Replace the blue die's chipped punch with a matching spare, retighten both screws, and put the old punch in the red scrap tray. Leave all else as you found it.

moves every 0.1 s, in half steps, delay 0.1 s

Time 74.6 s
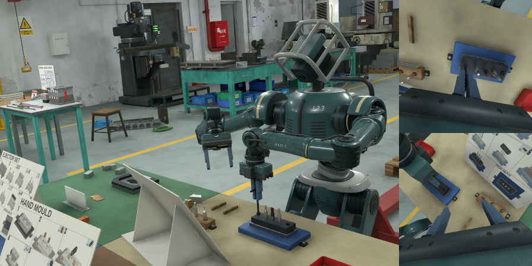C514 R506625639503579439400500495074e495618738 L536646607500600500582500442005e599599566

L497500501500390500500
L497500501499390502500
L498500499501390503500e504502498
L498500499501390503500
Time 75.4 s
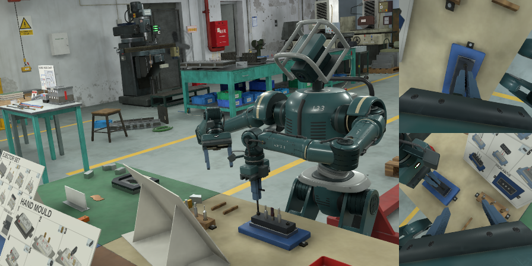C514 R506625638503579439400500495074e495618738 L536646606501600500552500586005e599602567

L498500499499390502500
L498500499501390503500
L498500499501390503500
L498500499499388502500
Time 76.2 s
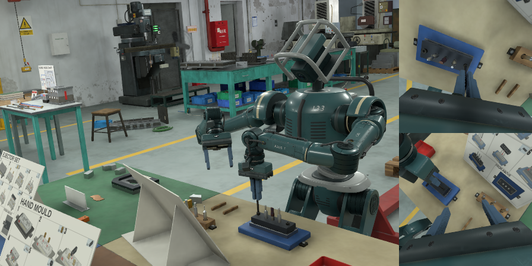C514 R506625639503579439400500495074e495618738 L536646606501600500411501546005e599605568

L500500500502388501500
L500500500499390502500
L499500502499390502500
L499500502499398502500
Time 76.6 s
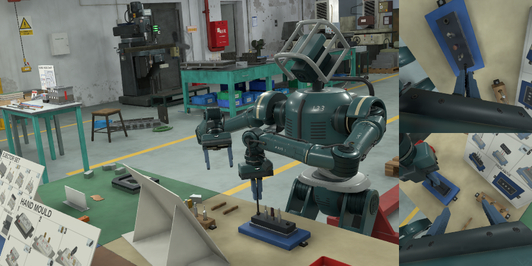C514 R506625639503579439400500495074e495618738 L536646606500600500406500466005e599607568

L499494502500442500500
L499488502502498501500e499488497
L499488502502552501500
L499494502500590500500e501472494
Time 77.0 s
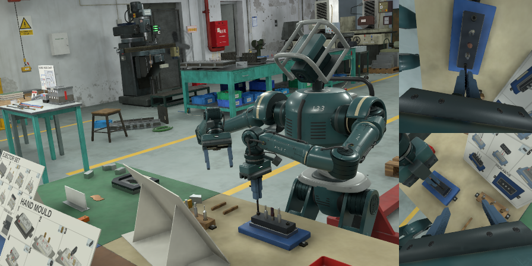C514 R506625638503579439400500495074e495618738 L536644606500600500418500442005e599606568

L501500498500606500500e502466492
L501500498500608500500
L500500500500608500500
L500500500500608500500
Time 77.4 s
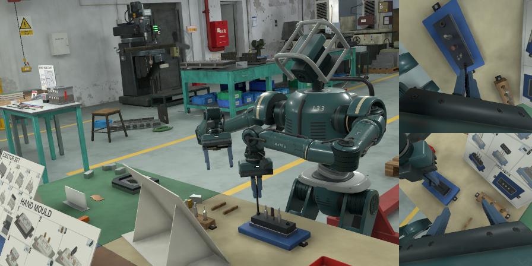C514 R506625639503579439400500495074e495618738 L536644606500600500401500516005e599601567

L500500500501608498500e501490498
L500500500501608498500
L500500500500608500500
L502500501500608500500
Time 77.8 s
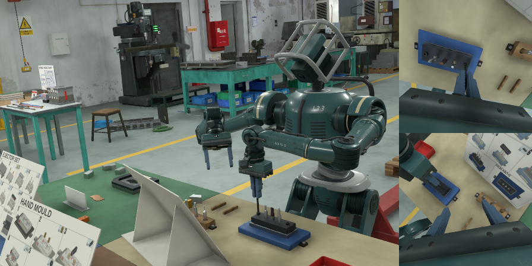C514 R506625638503579439400500495074e495618738 L536644606500600500443500582005e599600567

L502500501500610500500
L500500500500610500500e501490498
L500500500500608500500
L500500500500608500500
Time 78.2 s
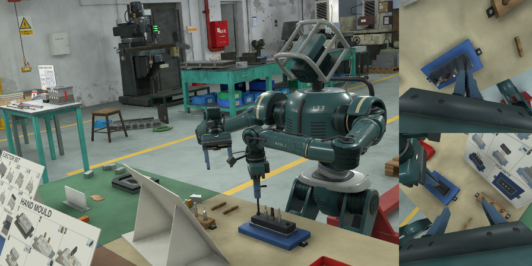C514 R506625639503579439400500495074e495618738 L536644606500600500521500598005e599599566

L500500500500608500500
L500500500500610500500
L500498500500610500500e501490498
L500500500500610500500
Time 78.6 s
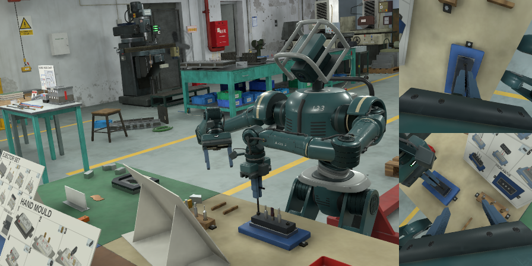C514 R506625639503579439400500495074e495618738 L536644606500600500585500553005e599598566

L500500500500608500500
L500500500500608500500
L500500500500608500500
L500500500500610500500e500494500
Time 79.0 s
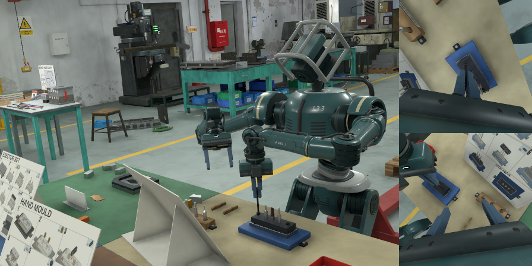C514 R506625639503579439400500495074e495618738 L536644606500600500597500475005e599598566

Re501504498 L500500500500610500500
L500498500500608500500
L500500500500608500500
L500498500500602500500e500494500
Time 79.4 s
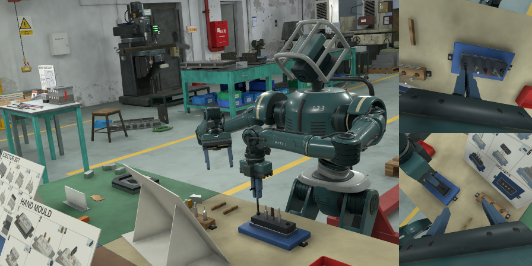C514 R506625638503579439400500495074e495618738 L536644606500600500549500413005e599597566

L500502500500564500500
L500504500500524500500
L500510500
L500510500
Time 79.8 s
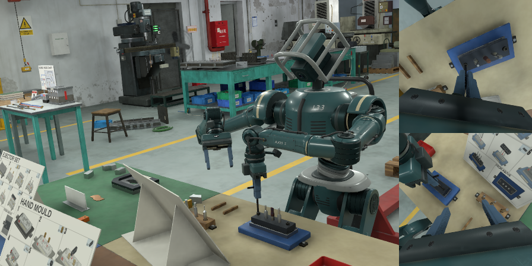C514 R506625639503579439400500495074e496618738 L536645606500600500512500401005e599597566

hold
hold
hold
L500500500500456500500
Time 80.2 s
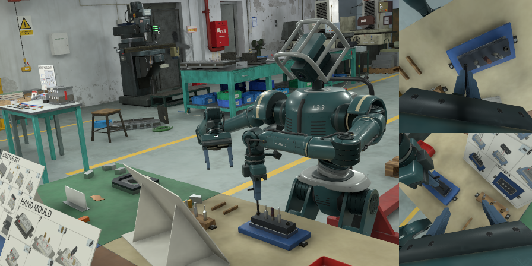C514 R506625639503579439400500495074e496618738 L536646606500600500512500401005e599597566

L500500500499412502500
L499500502499396502500e500502500
L497500501500396500500
L497500501500394500500
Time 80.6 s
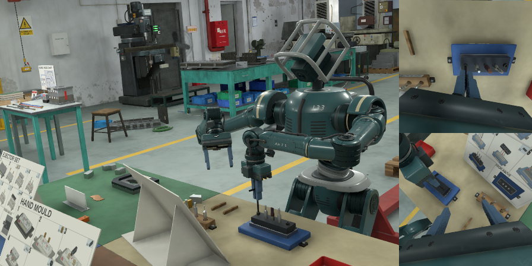C514 R506625639503579439400500495074e496618738 L536646607500600500566500425005e599598566

L497500501499394502500e500502500
L498500499499396502500
L498500499501394503500
L498500499499394502500e500502500
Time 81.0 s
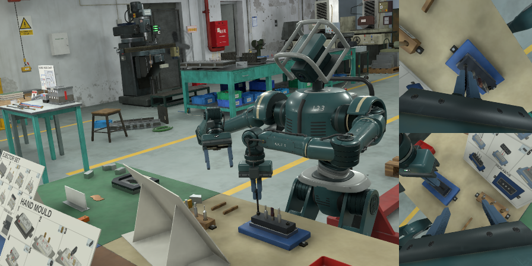C514 R506625639503579439400500495074e496618738 L536646607500600500600500494005e599599567

L497500501499394502500
L497500501500394500500
L498500499500394500500
L498500499501394503500e500500500
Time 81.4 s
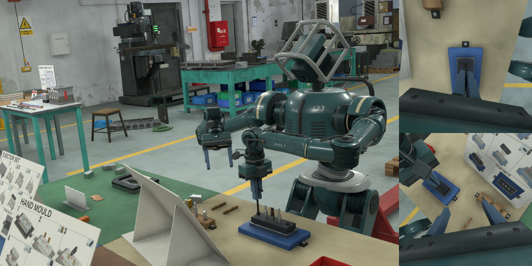C514 R506625638503579439400500495074e495618738 L536646607501600500575500566005e599600567

L498500499499394502500
L498500499499394502500
L498500499499396502500
L498500499501394503500
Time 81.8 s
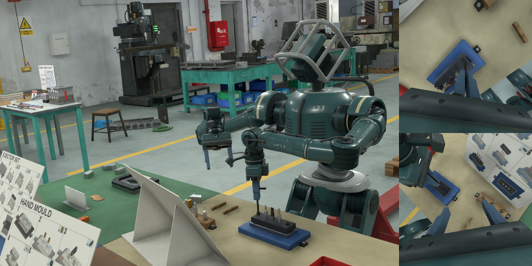C514 R506625639503579439400500495074e496618738 L536646606501600500506500600005e599601567

L498500499501394503500e504502498
L498500499501394503500
L500500500499394502500
L500500500500394500500
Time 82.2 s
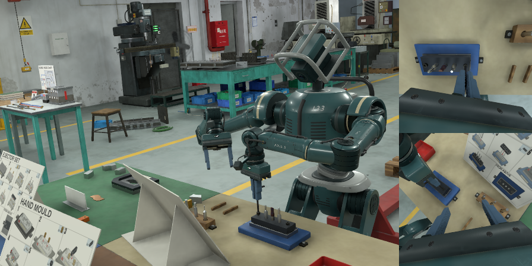C514 R506625639503579439400500495074e496618738 L536646606500600500434500575005e599602567

L500500500500402500500
L500500500500438500500
hold
hold
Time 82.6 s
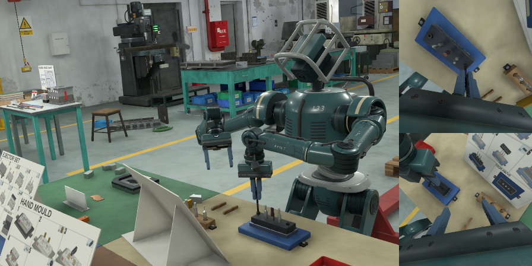C514 R506625639503579439400500495074e495618738 L536646606501600500404501527005e599604567

hold
L500498500500508500500
L500496500502514501500
L500490500
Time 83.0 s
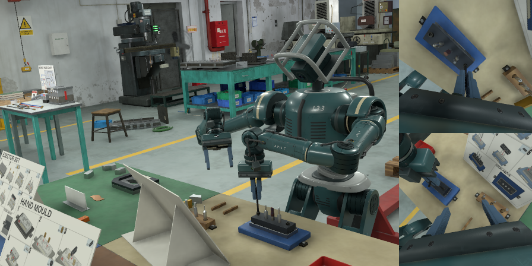C514 R506625639503579439400500495074e495618738 L536645606501600500405501531005e599603567

L500486500500508500500
L500484500500522500500
L500484500500544500500e499480497
L501476498500572500500
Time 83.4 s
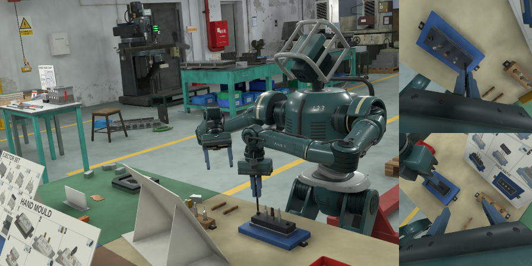C514 R506625639503579439400500495074e495618738 L536643606500600501410500544005e599601567

L499466497500592500500
L502460497500600500500e503460495
L506460494500604500500e504452493
L513466487500604500500e512468491
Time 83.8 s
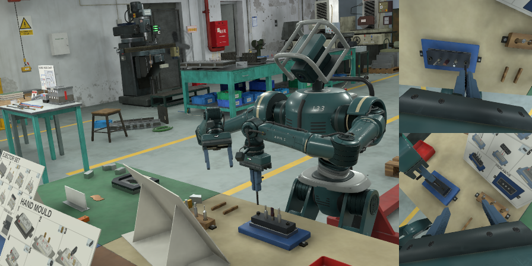C514 R506625639503579439400500495074e495618737 L536635605500600500457500591005e599593566

L519474481501604498500e519484488
L524482475501604498500
L528490473500604500500
L529496471500604500500e538488479
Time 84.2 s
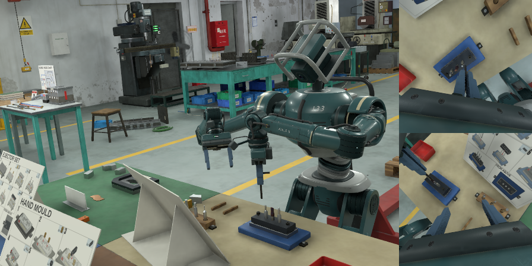C514 R506625639503579439400500495074e495618738 L541630601500600500533500594005e605591563

L530498469500602500500e540478480
L530498469500604500500e539488481
L532500470500604500500e538500483
L532502470500604500500
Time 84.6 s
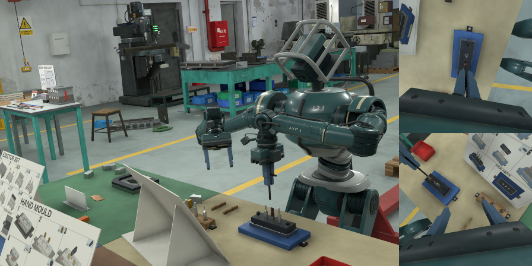C514 R506625639503579439400500495074e495619738 L547630595500600500589500545005e613589559

L530502469500604500500
L530504469498604499500
L527510470498604499500
L524520475501604498500e530512490
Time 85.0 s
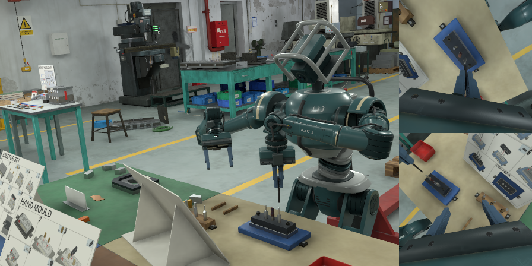C514 R506625639503579439400500495074e495619737 L554631588500600499595500470005e621592556

L519528481501604498500e531512491
L513532487500606500500
L507534492500602500500
L503528495500582500500
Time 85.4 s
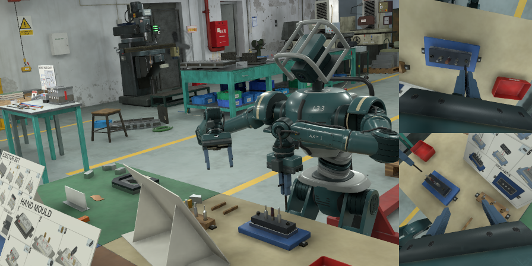C514 R506625638503579439400500495074e495618738 L557636584500600500555500417005e625594555

L502518497502560501500
L503508499502532501500
L500502500500510500500
hold
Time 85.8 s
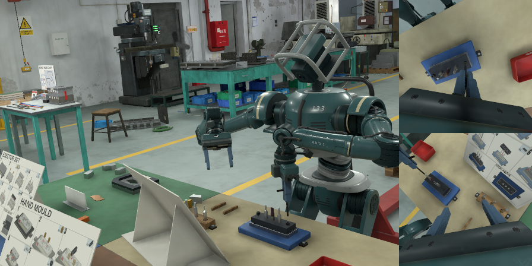C514 R506625639503579439400500495074e495618738 L558640584500600500512500401005e627596555

hold
L500500500500500500500
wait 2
L500506500500478500500
L500510500500454500500
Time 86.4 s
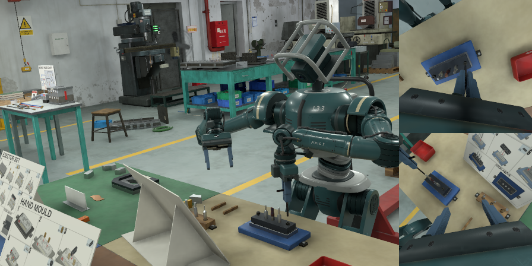C514 R506625639503579439400500495074e495618738 L558640584500600500513500401005e626597555

L499514502500444500500
L499514502500444500500e500500500
L499514502500444500500
L500512500499448502500
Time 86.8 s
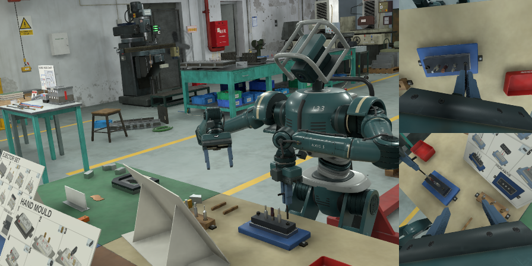C514 R506625639503579439400500495074e495619737 L558643584500600500552500415005e626598555

L500512500500468500500
L500508500
L500506500500498500500
L500506500
